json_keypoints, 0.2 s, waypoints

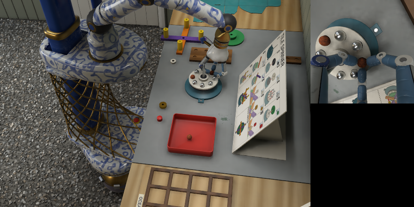R 550 68 53, -16 -13 -98, 77 60 -20, 21, tips 0 -19 132, 15 9 131, -16 9 131. Base. Camera 983 -1106 1228, -36 58 -73, 89 46 -7
{"arm": {"points": [569.1, 83.4, 170.5, 534.7, 55.8, 57.1, 566.0, 80.3, 48.8], "thumb": [0.0, -18.7, 131.7], "index": [15.4, 8.8, 131.2], "middle": [-16.1, 9.0, 131.4]}, "base": [0.0, 0.0, 0.000]}

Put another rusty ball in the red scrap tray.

{"arm": {"points": [568.2, 83.0, 167.2, 533.0, 54.8, 53.9, 566.1, 80.8, 45.3], "thumb": [0.0, -19.4, 132.6], "index": [16.5, 9.8, 132.1], "middle": [-17.3, 9.3, 132.3]}}
